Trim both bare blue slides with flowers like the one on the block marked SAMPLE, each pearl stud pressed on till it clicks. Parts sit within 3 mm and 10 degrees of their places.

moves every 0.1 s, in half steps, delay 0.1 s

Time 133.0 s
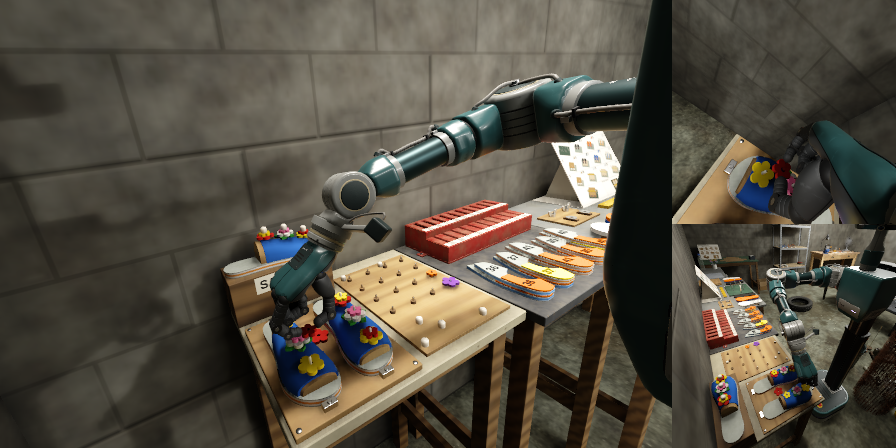C518 R482574350501600500413501451011t517528607i518563608m507544564r490541558l479541552e577503386

hold
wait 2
R499500498
R499502498t501502498r499501500
R499506498
R501510497
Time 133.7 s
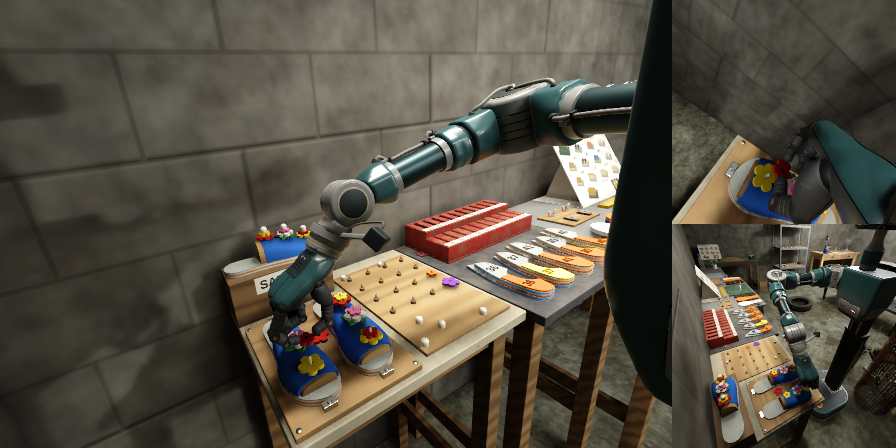C518 R481576349500600500413500450011t517528607i518563608m507544564r490542558l478541552e576505386

R501512497
R501512497
R499512498
R499512498
R501512497
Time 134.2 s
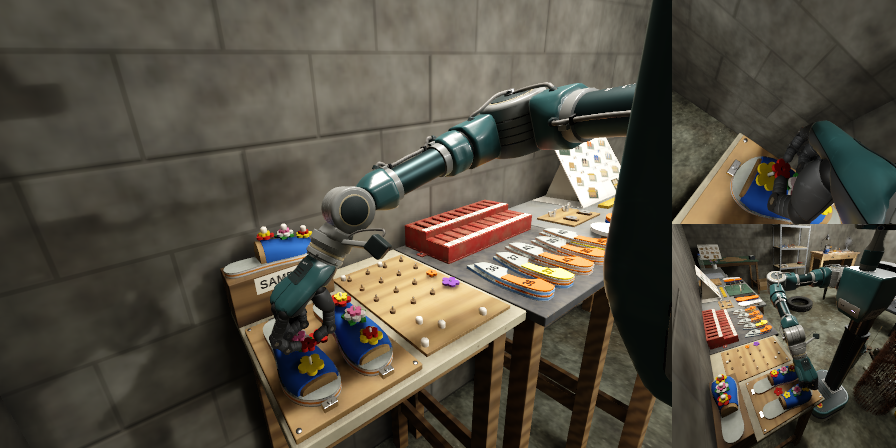C518 R481579349500600500413500450011t518528606i518564608m507544564r490542558l478541552e576507386

R500512496
R500512496
R498512496
R499512498
R499512498
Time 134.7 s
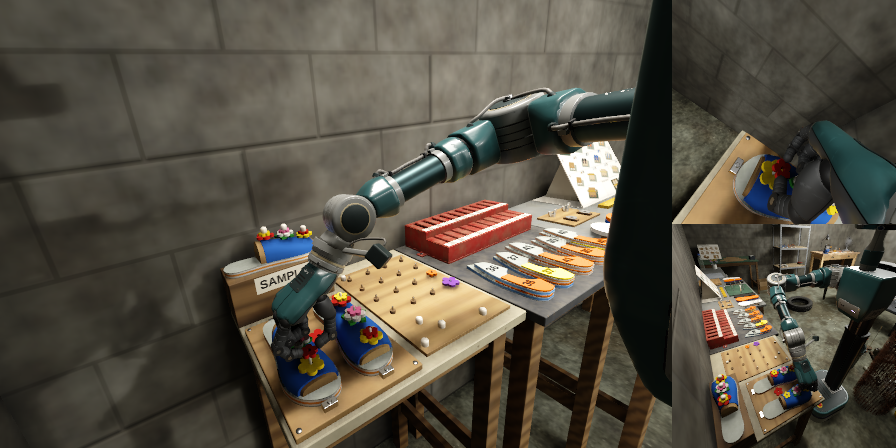C518 R482582349500600500413500450011t518528606i518564608m507544564r490542558l478541552e576509386

R501510497
R501510497
R499512498
R499514498
R499510498
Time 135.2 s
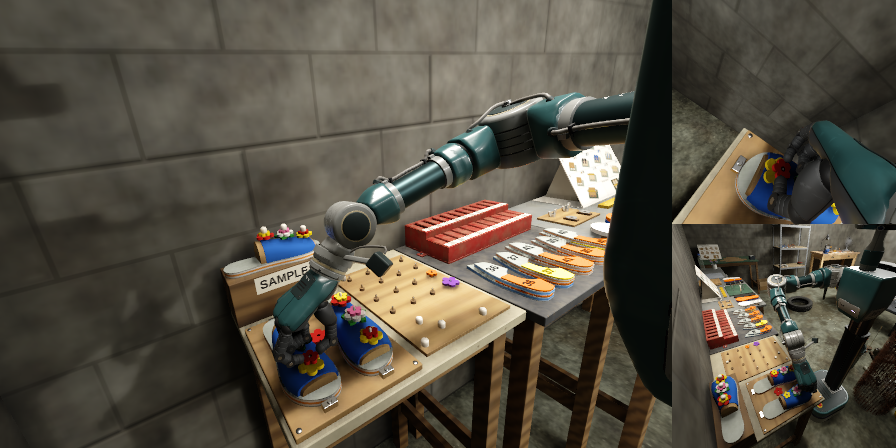C518 R482585349500600500413500450011t518528606i518564608m507544564r490542558l478541552e576511385

R501506497
hold
R500500496
hold
Rt500501500i500497499
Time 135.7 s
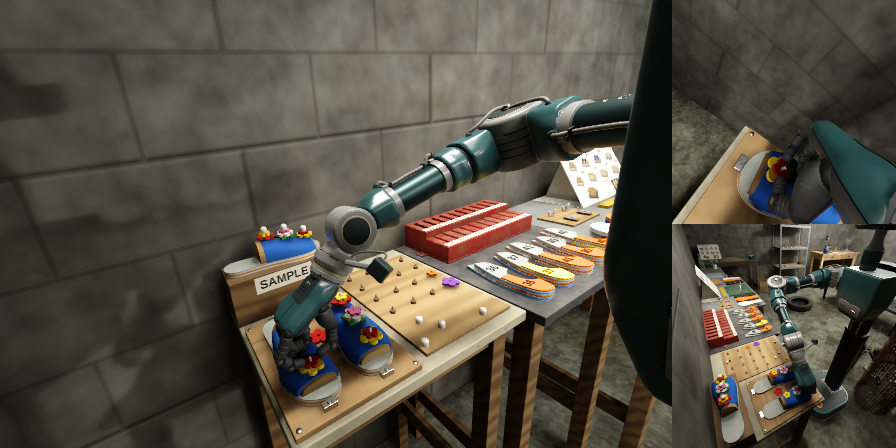C518 R482586349500600500413500450011t518528606i518564608m507544564r490542558l478541552e576512385

R499498498t500501500i500499500
R499496498t500499500i500501500
Rt500498500i500502500
R501492497t500497500i500503500
R499480498500502500500t499497500i499505500m500499503r500500502l500500502e503482503
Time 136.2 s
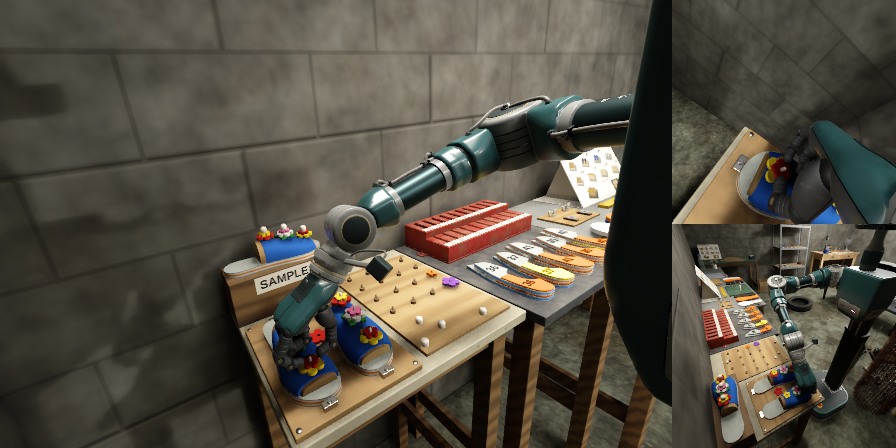C518 R481586349500600500413500450012t518527606i518564608m507544564r490542558l478541552e576511385

R496466502500510500500t499497500m500500506r500500503l500499504
R491458510500520500500t499496500i499505499m500500506r500500504l500499503
R487458519500530500500m500500506r500500503
R482464528501534502500m500500504l500500502
R478472534501536502500r500500502
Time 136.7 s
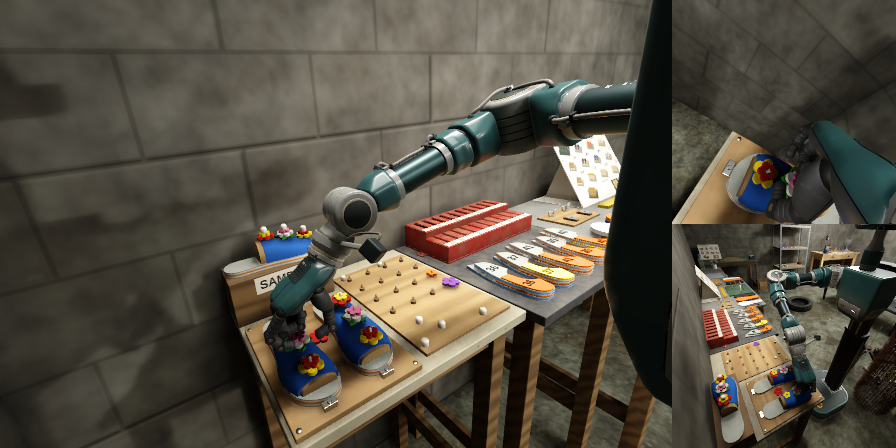C518 R481579351500600500409500459019t517523607i517570608m507544570r490542561l478540556e576504386

R478478538500534500500m500500502r500500502e492472497
R477482541502534499500l501500502
R475486542502534499500r500499501
R475490542500536500500r500499501
R473494543501536502500l500499501
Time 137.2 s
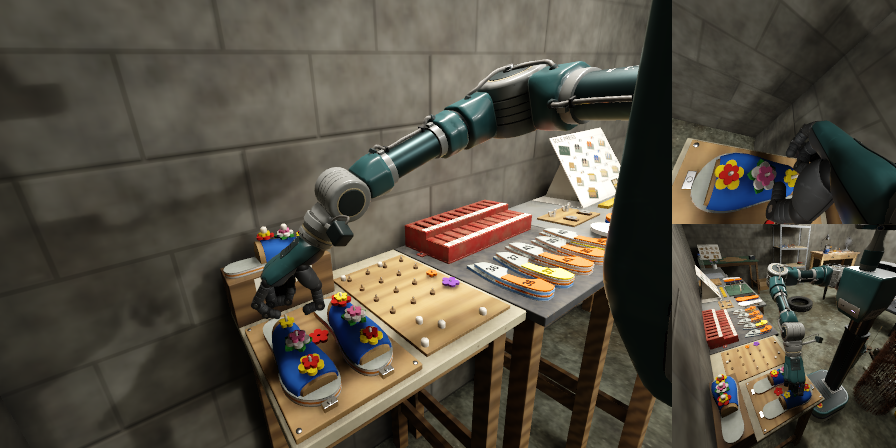C518 R475573362500600500400500491021t517521607i517572607m507544574r490542564l478540559e574497385

R477504536501532502500r500499501
R485516524502522499500e484506494
R493520514502514499500r500499501l501500500e489508496
R497512503e495506498
Re497502499
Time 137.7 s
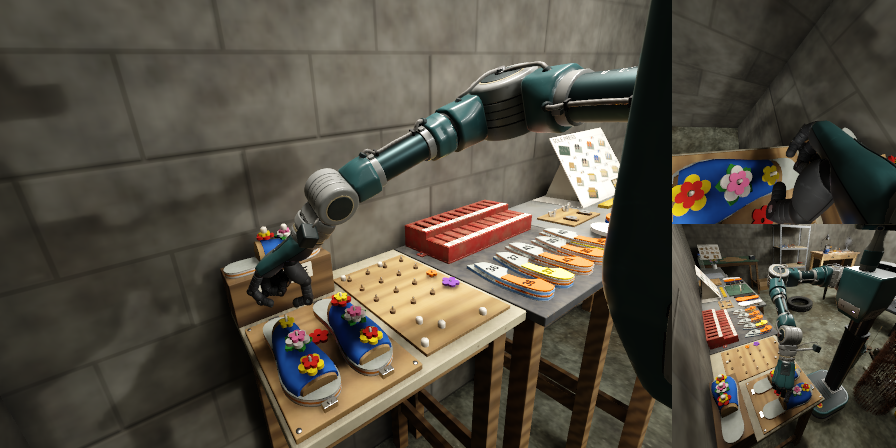C518 R470574370500600500401500515021t517521607i517572607m507544574r490540565l478539560e571498384

hold
R499500498
R499506498
R499518498
R501528497
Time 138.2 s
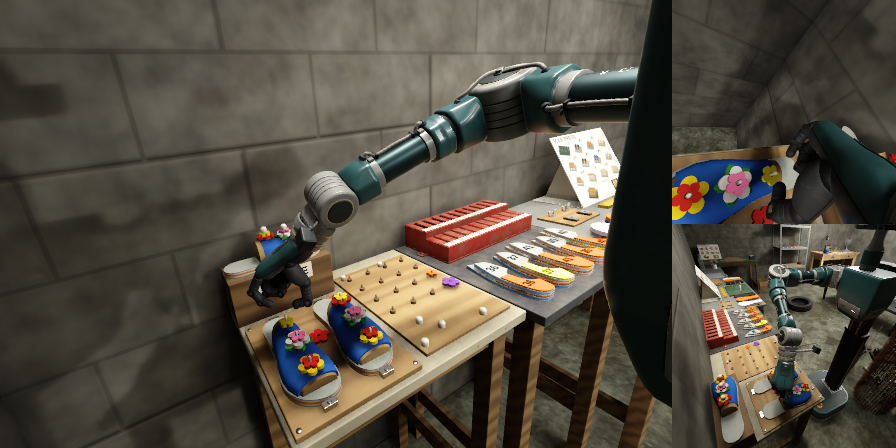C518 R469575370500600500401500516021t517521607i517572607m507544574r490540566l479539559e570498384

R501532497
R500530496
R500522496
R499510498
hold
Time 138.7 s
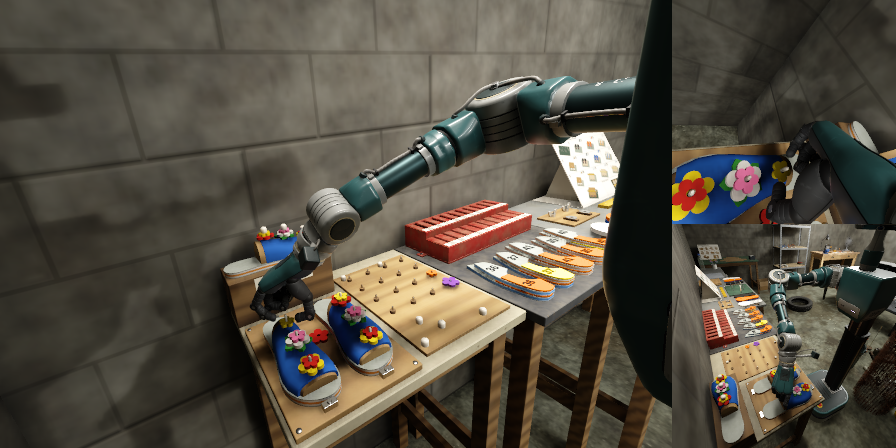C518 R469582370500600500401500516021t517521607i517572607m507544574r490540566l479539559e569503383

R501500497
Rt500502500i500499500
Rt500508500i501493500
R499500498t500512500i501488501
Ri501488501
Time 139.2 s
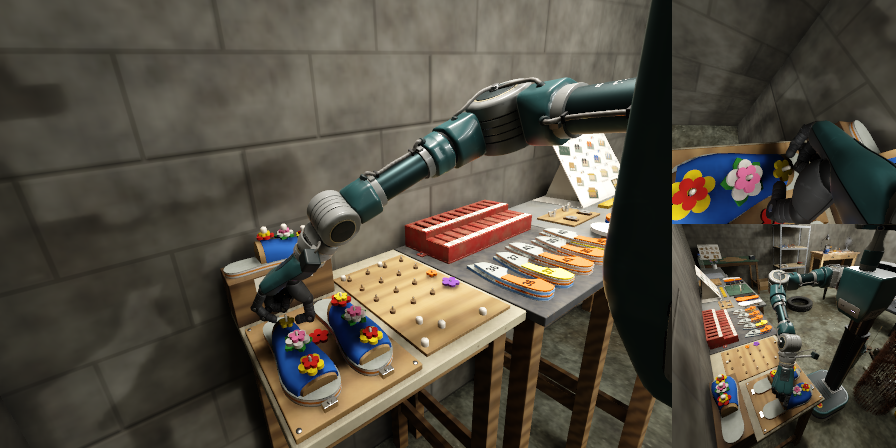C518 R470583370500600500401500516018t517524607i517570607m507544574r490540566l479539559e569504383

Ri500498500
Rt500497498i500499497m500500499
Rt501499497i501497496m500500497r500500497l500500497
hold
Rt500501499i500496499m500500497r500500497l501500497
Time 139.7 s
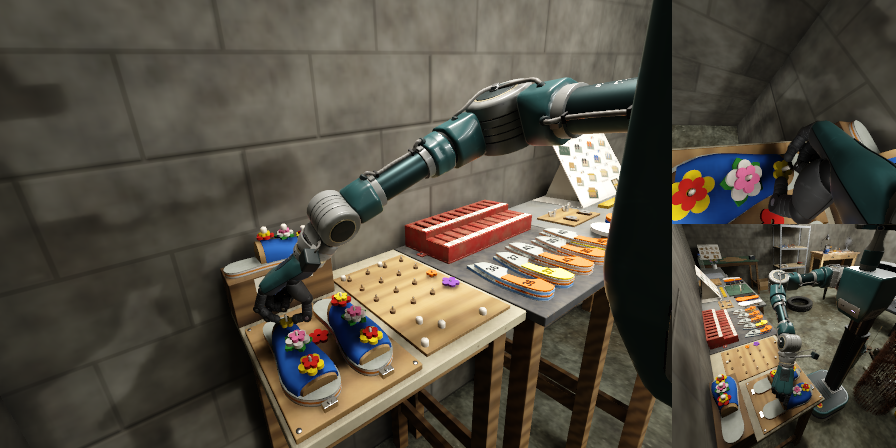C518 R469583370500600500401500516011t517527606i518564607m507544573r490540565l479539559e569504383

Rt500501500i500498500m500500497r500500497l501501498
Rm500500497
R501498497m500500497r500501498l500501499
R501484497
R501464497r500501499
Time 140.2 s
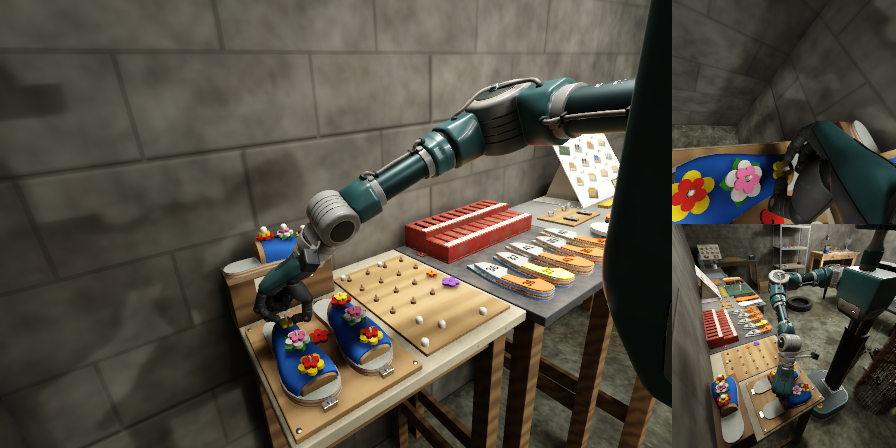C518 R469583370500600500401500516011t517527606i518564607m507544569r490540561l479540555e569504383

R519454509500506500500i501496499e521468508
R544456524500514500500t500501500e544468516
R570472544500522500500e564474520
R557488536500518500500t500504501i500497502m500500507r500499506l500499505
R530498518t500504501
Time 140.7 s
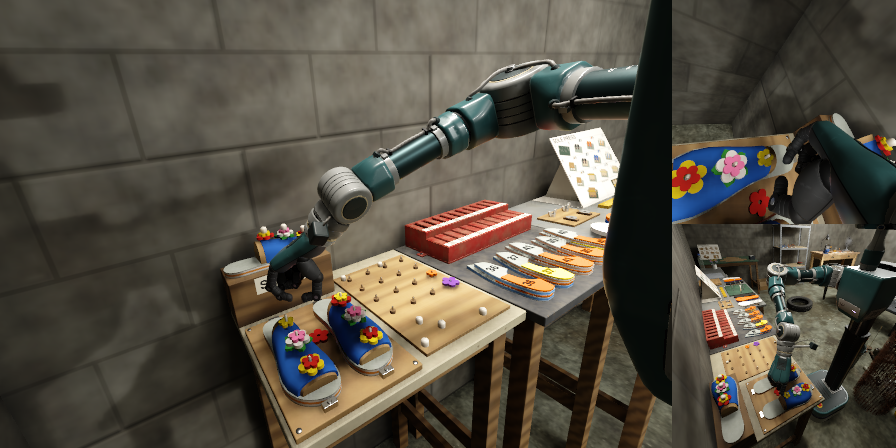C518 R477574375499600500403499524008t517528606i519560606m507544568r490541560l479540555e578497386

Rt500505500i500498501
Rt500504500
Rt500499500i499505500
R492494492500506500500t500492501i499511500
R483488486500512500500t499489500i498514499
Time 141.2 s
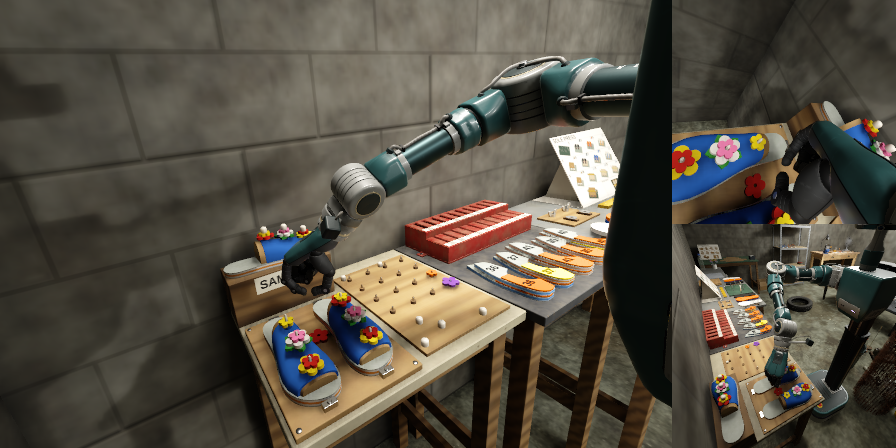C518 R481574378500600500404500528002t517534607i519558608m507544574r490540566l478539560e581496387

R470490476500516500500t500490501
R465496474500520500500t499495500
R461502471500520500500t500498499i500501500
R465506474500520500500
R473514479500516500500
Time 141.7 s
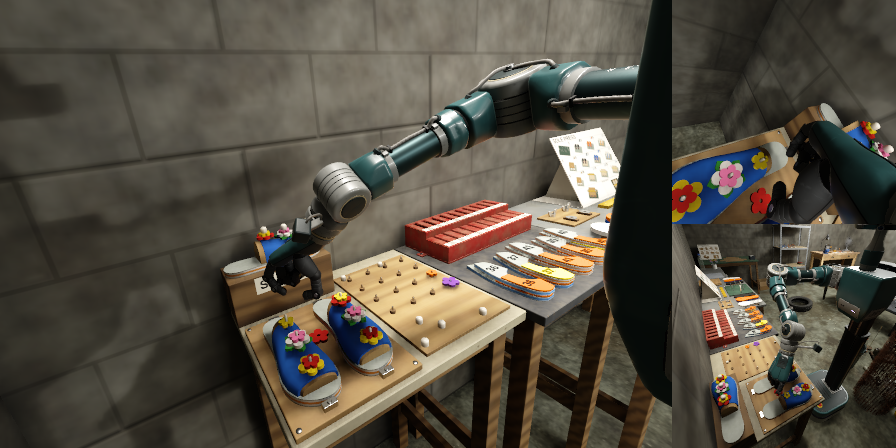C518 R474572373500600500409500541020t517522607i517572607m507544574r490540566l479539560e573498385

R483518486500512500500e470512491
R491514491
hold
hold
hold
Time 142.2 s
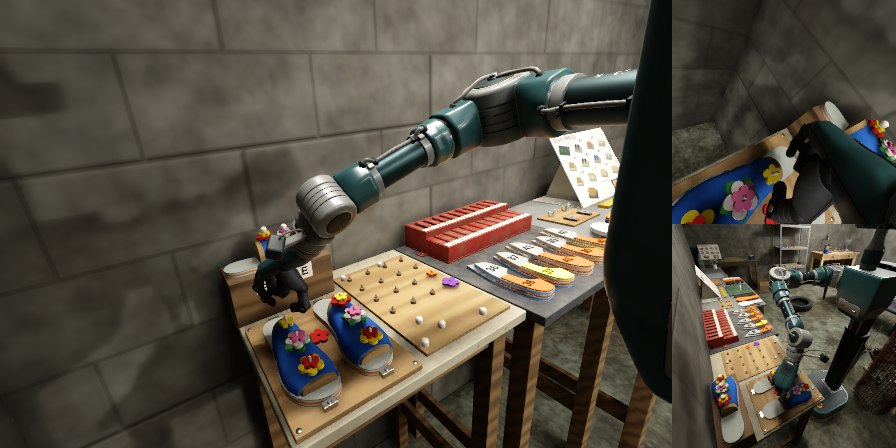C518 R470575370500600499413500549020t517522606i517572607m507544574r490540566l479539560e567500383

hold
hold
hold
R502500499500502500500
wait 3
R499512498
R499526498
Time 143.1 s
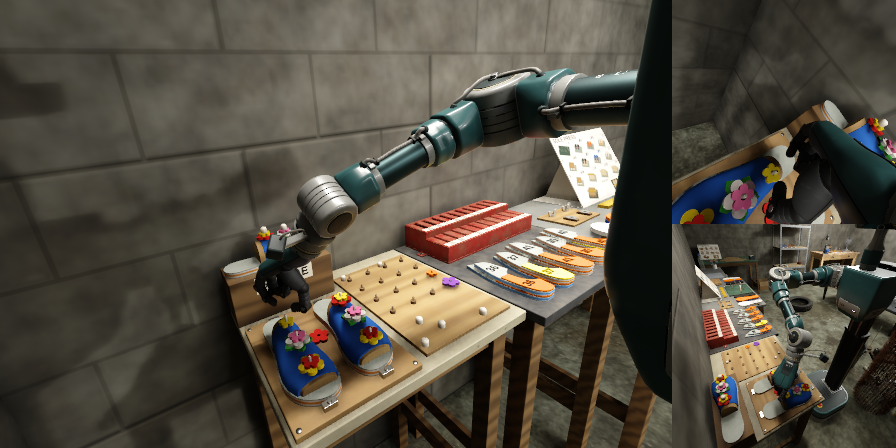C518 R470575370500600499413500550020t517522606i517572607m507544574r490540566l479539560e568500383

R501534497
R501530497
R501522497
R499512498
hold
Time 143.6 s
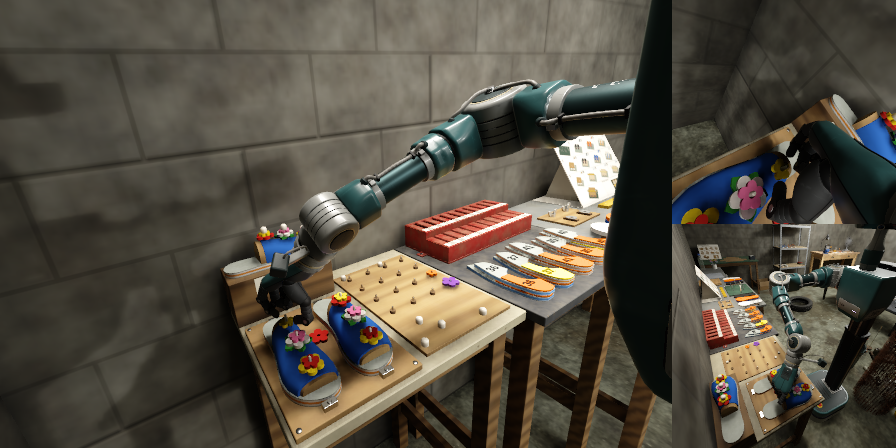C518 R470582370500600499413500550020t517522606i517572607m507544574r490540566l479539560e567505382

hold
hold
Rt500505500i500495500
Rt500511500i501489500
Ri501488500
Rt500508500i501490500
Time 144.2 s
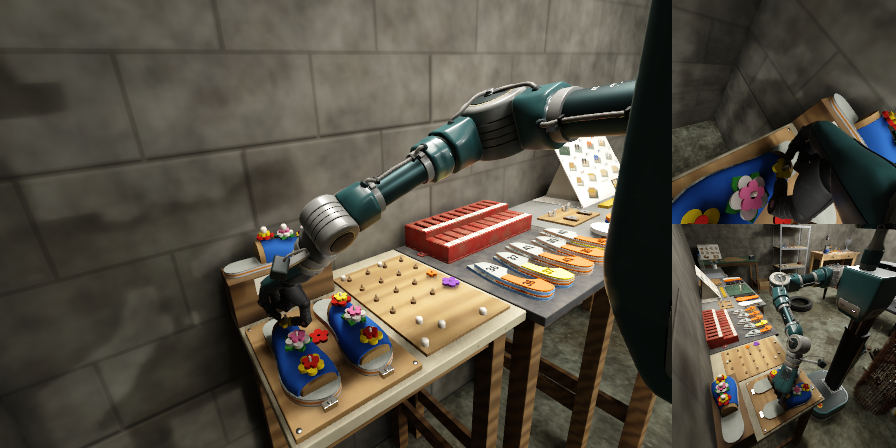C518 R470583370500600499413500550011t517528606i517565608m507544574r490540566l479539560e567505382

Rt500498500i500499499
Rt500498498i501497497m500500498r500501498l500500498
Rt500499498i501496497m500500497r500500497l501500497
Rt501503498i501495498m500500497
Rm500500497r500500497l501501497
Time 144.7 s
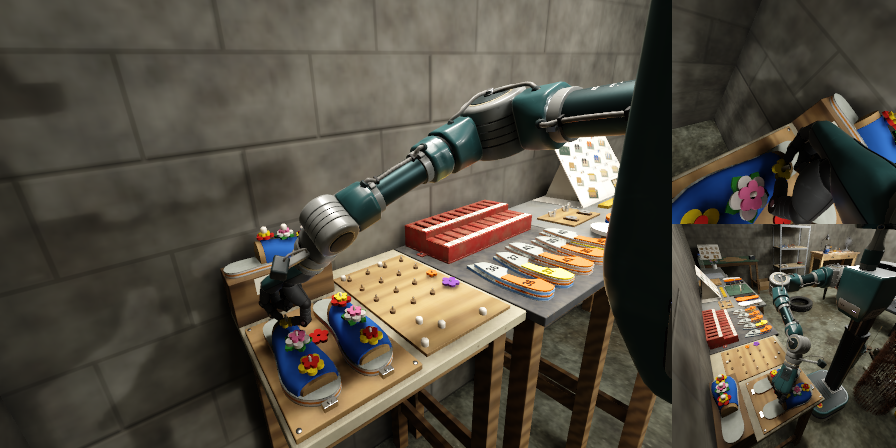C518 R470583370500600499413500550011t517527606i518563607m507544572r490540564l479539558e567505382

Rt500503499m500500497r500500497
Rm500500497l500500498
R499498498m500500497r500500497l500500498
R499494498m500500497l500500498
R499488498
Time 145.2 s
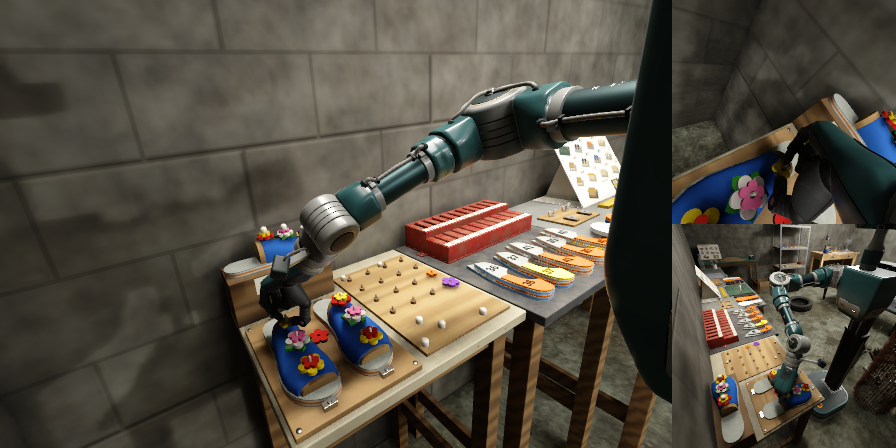C518 R470583370500600499413500550010t518528606i518564608m507544568r490540560l479540554e567505382

R499484498m500500497r500501498l500501498
R501480497e498482501
R501480497
R499478498m500501500r499502499
R499478498
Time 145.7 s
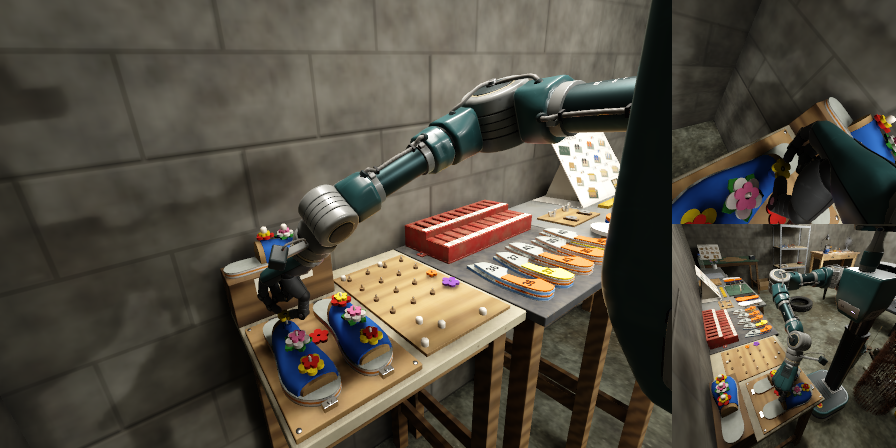C518 R470578370500600499413500550010t518528606i518564608m507544564r490541558l478541552e567502382

R511476504
R529470516500504500500
R552472534500508500500
R576486547500510500500e574482524
R591502558500510500500e585488524
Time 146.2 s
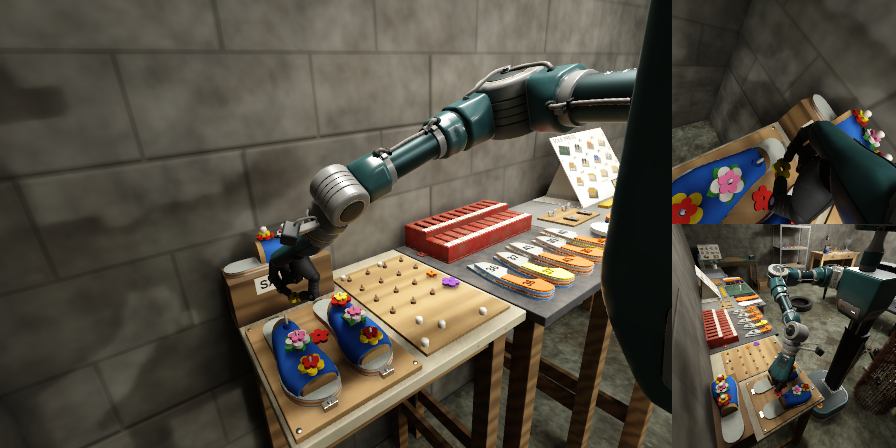C518 R477572375499600500415500553011t518528606i518564608m507545565r490543557l478541552e573498385

R597508560502512499500
R595514561499512498500
R594518559499512498500e590506511
R592524560499512498500e583506505
R591528558502512499500e583510500
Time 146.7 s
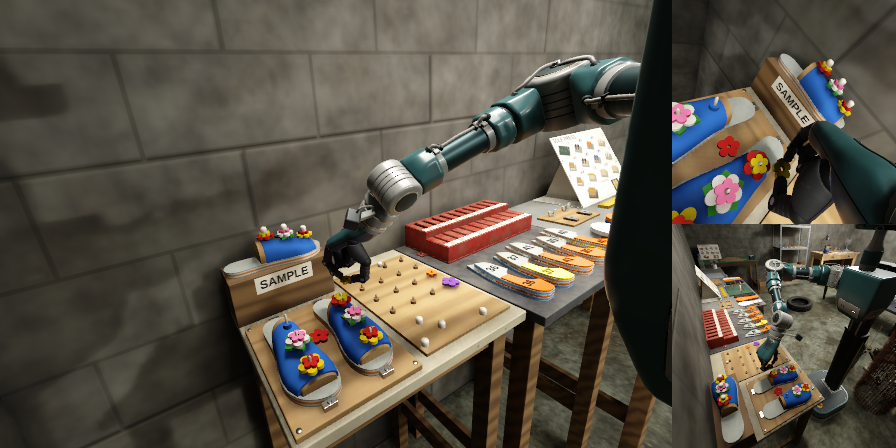C518 R501575391500600499421500561011t518528606i518564608m507545565r490543557l478541552e596497389

R588538555502512499500e580520498
R585548554500514500500e570526495
R572560545499512498500
R554572533501510497500
R530570518502508499500
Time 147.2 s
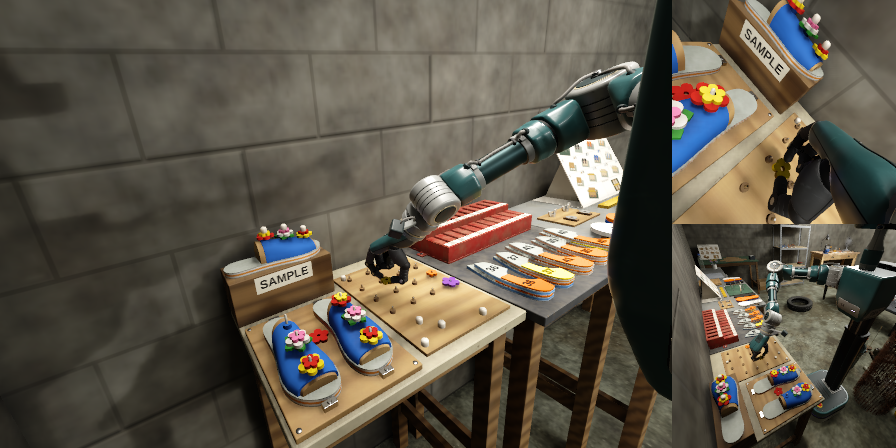C518 R522587405500600499428500569011t518528606i518564608m507545565r490543557l478541552e615502389

R513558505
R502538499e497522499
Re494508501
hold
hold
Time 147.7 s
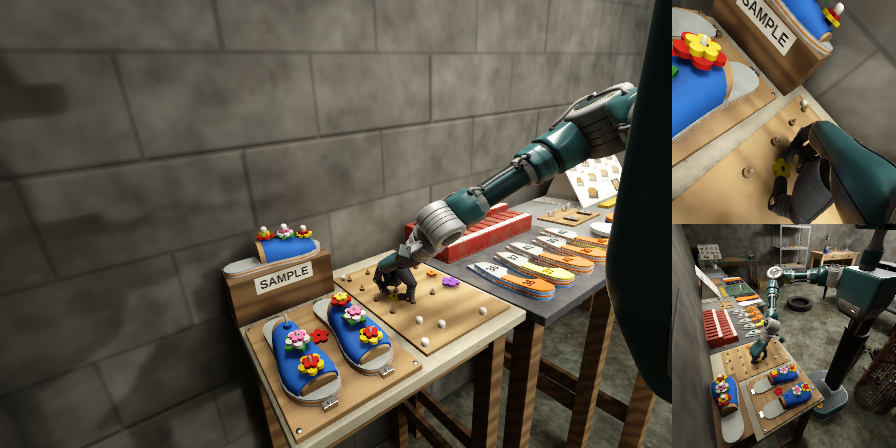C518 R525598407500600500430500571011t518528606i518564608m507545565r490543557l478541552e616510388

hold
Rt498501499i501495498
hold
R498504496
R500510496
R501512497
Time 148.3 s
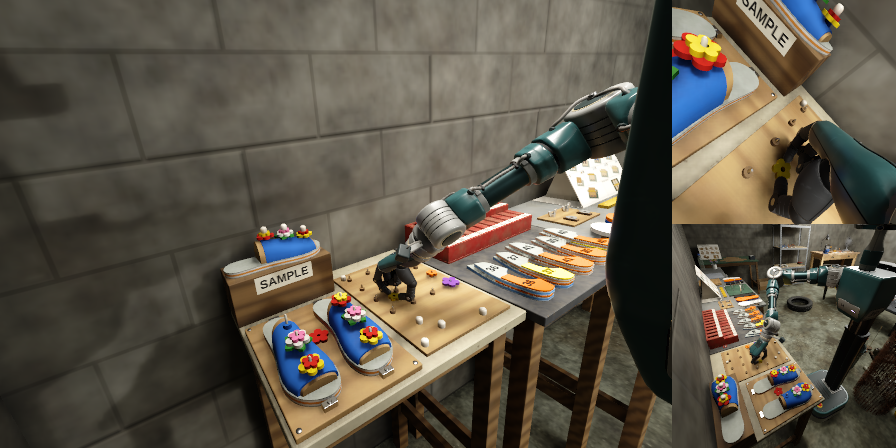C518 R525598407500600500430500571011t517528607i518563608m507545565r490543557l478541552e616510388

R499508498
hold
hold
hold
R499498498t500501499i501497499
R499496498t500501500i500499500
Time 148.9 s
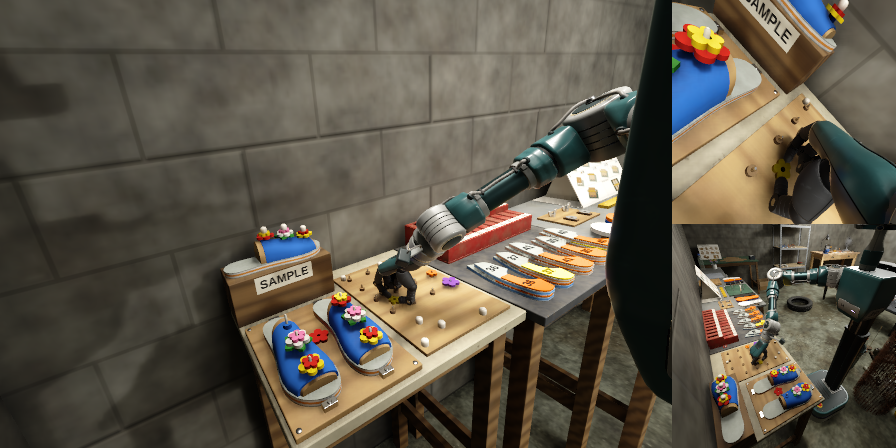C518 R525600407500600500430500571011t517528607i518563608m507545565r490543557l478541552e616511388

Rt500499500i500501500
R499492498t500498500i500502500
R499478498t500497501i500503500
R496458495502502499500t500498500i499504500m500499503r500499502l500500502
R482436488505504496500t499493500i498508500m500499505r500498504e489462505
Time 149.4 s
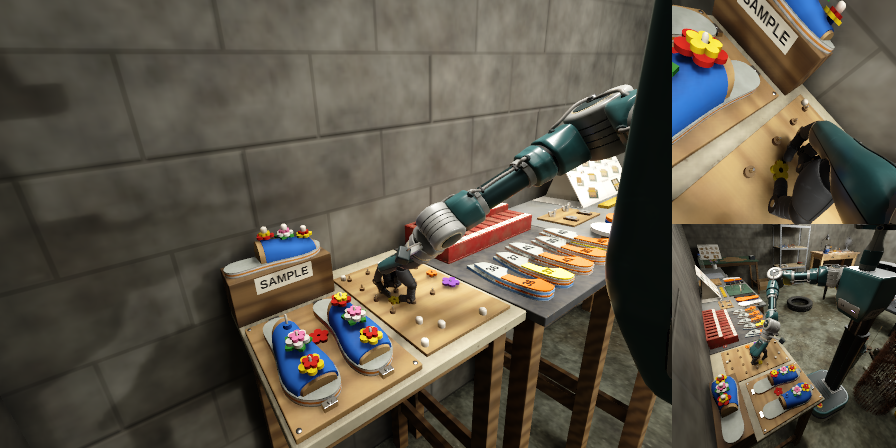C518 R525598407500600500430500571014t517526607i518565608m507545565r490543557l478541552e616510388

R462422478508504494500t498490500i498511499m500500506r500499504l501498505
R435422467509504491500t499492500m499500506r500500504e437456510
R416432458509506491500r500500504l500500503e411462506
R403444453511506491500m500500503r500500502l500500502e392470502
R399456449511506491500r500500502l500500502e381482493
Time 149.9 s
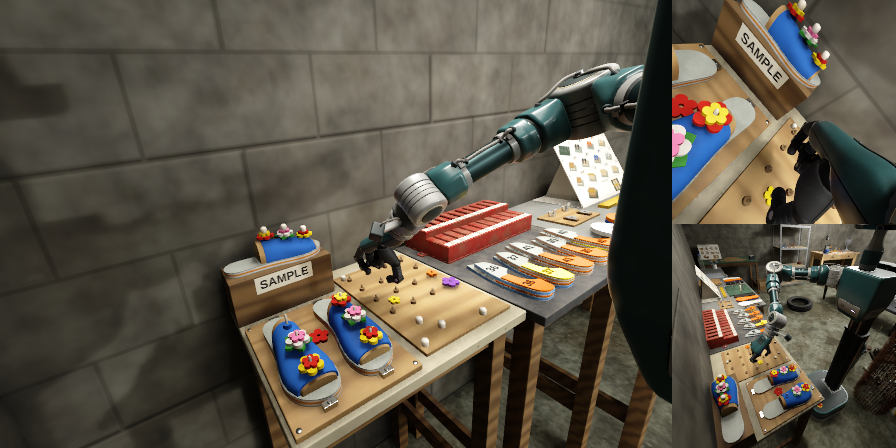C518 R514581402505600506433498574029t516516607i516577607m506544573r490541563l479539557e605501390

R396470448511506491500m500500501r500500502e377488484
R395486446511506491500e372500473
R396504448512508493500r500499501e370514463
R402526451512506493500e378528456
R432558465508504494500
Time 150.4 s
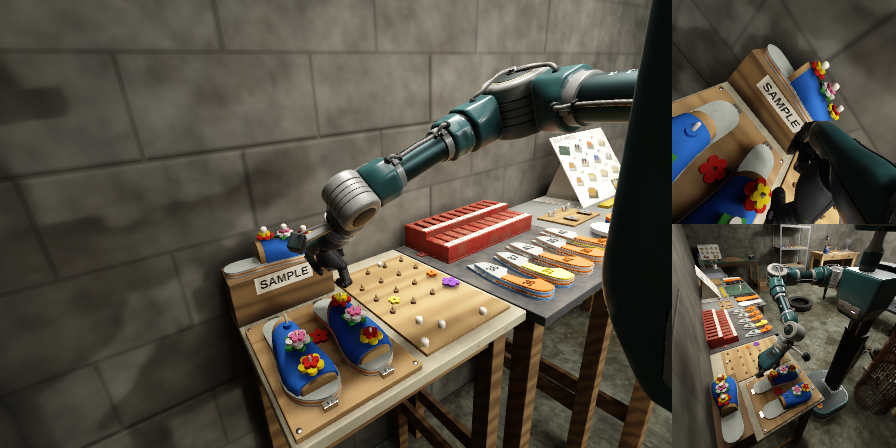C518 R488575390513598515437496578029t516516607i516577607m506544574r490541566l478539559e573499385

R464580479507502495500
R490572493
R498556496e496560491
R502530499
hold
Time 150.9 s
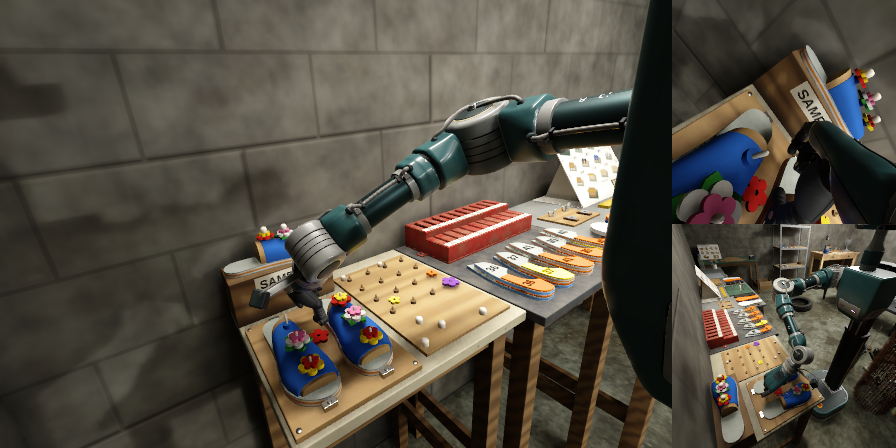C518 R478590385517597519438495579029t516516607i516577607m506544574r490540566l478539559e560511378

R502500499
hold
hold
R499504498
R500508496
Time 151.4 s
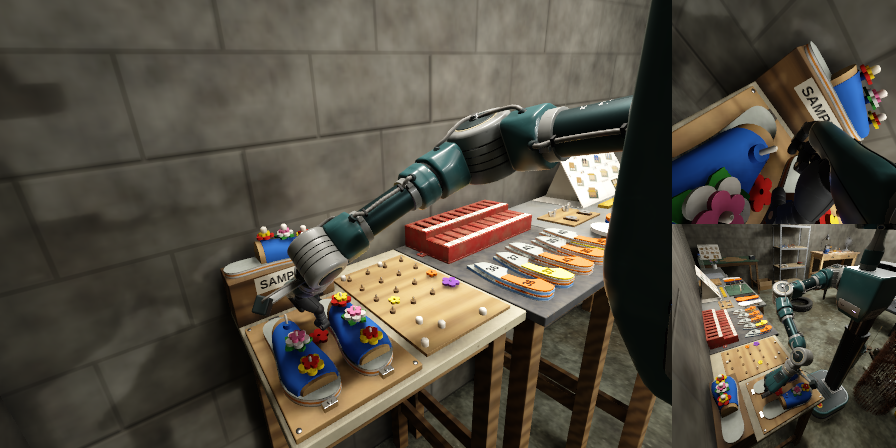C518 R478592385517597519438495579029t516516607i516577607m506544574r490540566l478539559e560514378

R500512496
R500512496
R498512496e501518497
R500510496e501522497
R501510497e504520498
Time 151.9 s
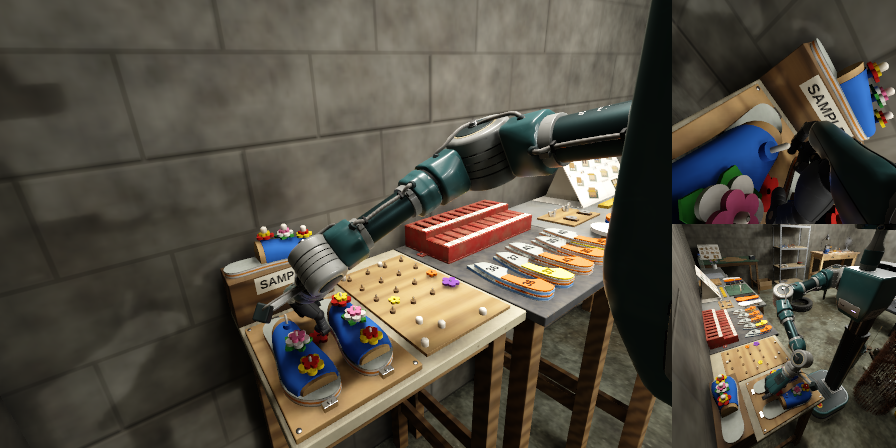C518 R478595384517597519438495579029t516516607i516577607m506544574r490540566l478539559e560516377

R501510497e503520497
R499512498e503520497
R501514497e498512496
R499512498e498510496
R499500498e502504499
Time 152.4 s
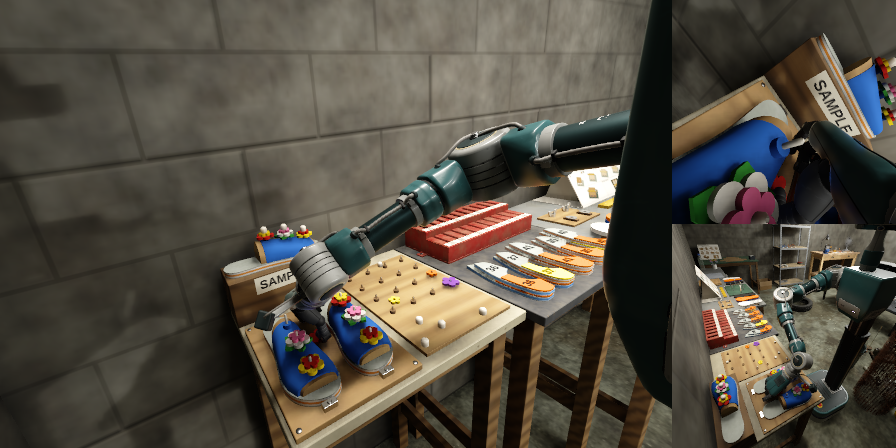C518 R478598384517597519439495579029t515516607i516577607m506544574r490540566l478539559e561521377

Rt501500500e500502500
R502500499
hold
Rt501500500
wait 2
R502500499
R503500503
R503500507
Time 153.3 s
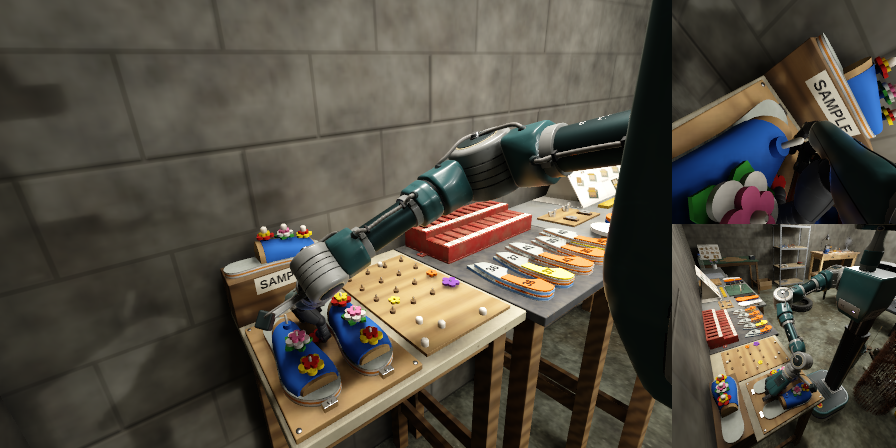C518 R478598384517597519438495579029t516517607i516577607m506544574r490540566l478539559e561521377

R499502512
R491502515
R484500518
R482500523
R481502526
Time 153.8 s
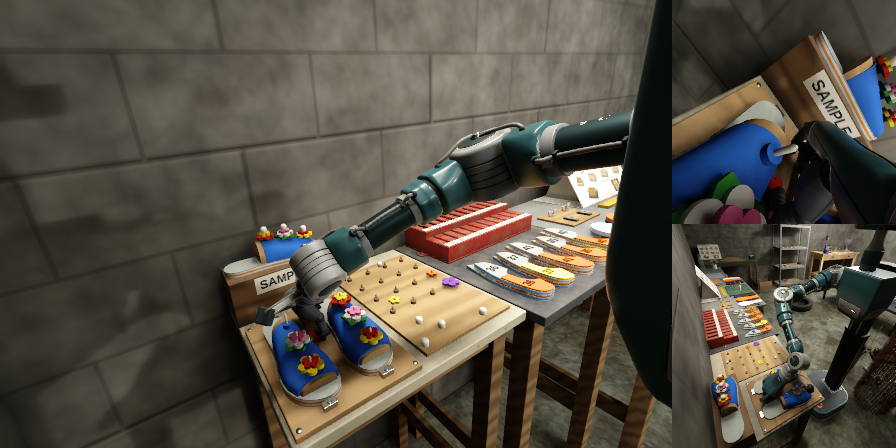C518 R478598387517597519439495579029t516516607i516577607m506544574r490540566l478539559e561521377

R482502523
R483502521
R488500516
R491500510
R495498504
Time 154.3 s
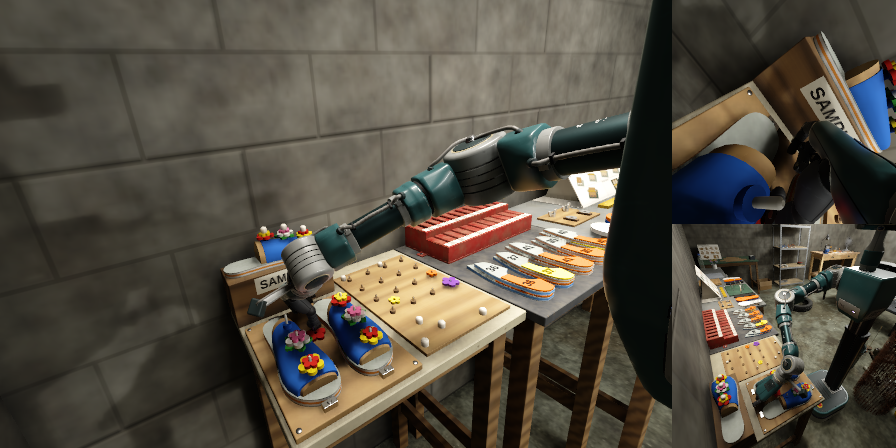C518 R473598394517597519439496579029t516516607i516577607m506544574r490540566l478539559e558522375

hold
hold
R501498497
R503490497
R505480491501500497500e503500503
R513478479501502493500e507510501
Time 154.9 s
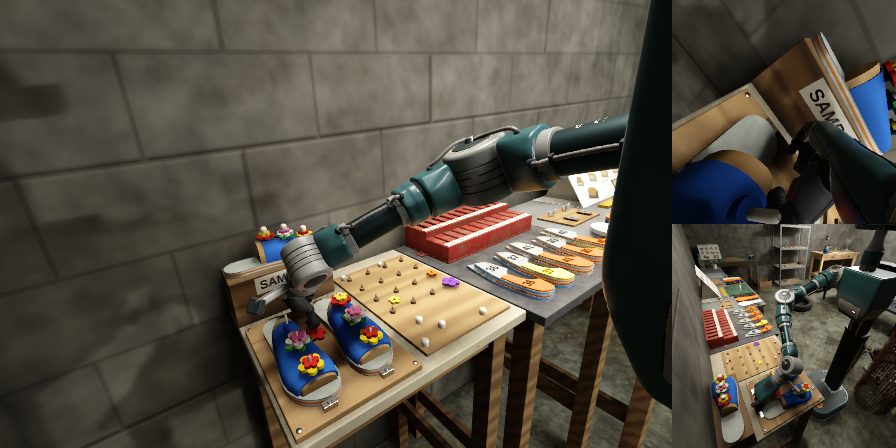C518 R472598395517597519438495579029t516516607i516577607m506544574r490540566l478539559e558522375

R521484464502500490500e513524501
R530492454501500488500e513526501
R532498449501500488500
R527504453
R522508462502500495500
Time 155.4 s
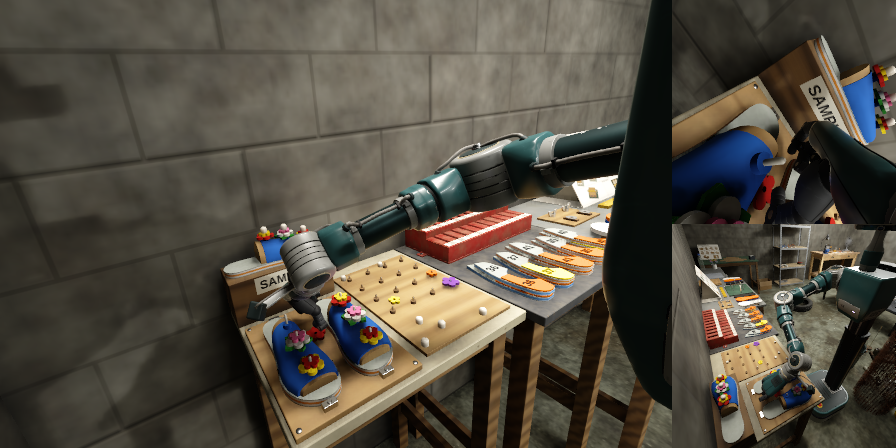C518 R478594386524595520439499579029t516516607i516577607m506544574r490540566l478539559e561526376

R514508478
hold
hold
hold
R499504498
R499508498
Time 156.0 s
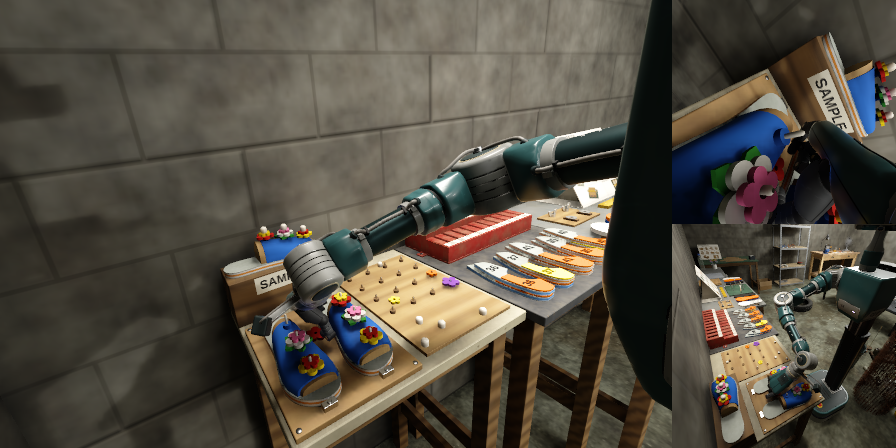C518 R481595381526594521439500579029t516516607i516577607m506544574r490540566l478539559e561527376

R499512498
R499512498
R499512498
R499512498
R499510498
